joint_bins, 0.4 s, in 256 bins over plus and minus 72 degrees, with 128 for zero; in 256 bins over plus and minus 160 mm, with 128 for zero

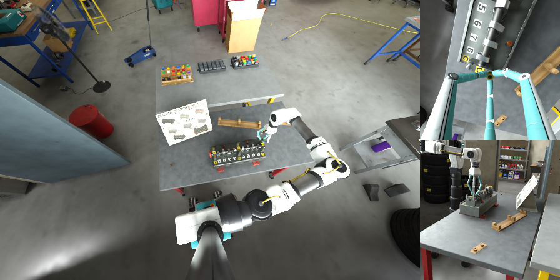R joints 86 86 -91 91 -90 85 -162, 433 -522 188, 0 1 -100, 98 -22 0, 12, tips 0 -12 199, 11 6 199, -11 7 199. Torso joints 430. Base. Camera 43 -27 1136, 45 -10 -89, -23 -97 -1

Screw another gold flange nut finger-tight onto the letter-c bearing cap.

127 128 128 128 128 128 147 0 128 128 128 128 128 128 128 128 128 128 128 128 128
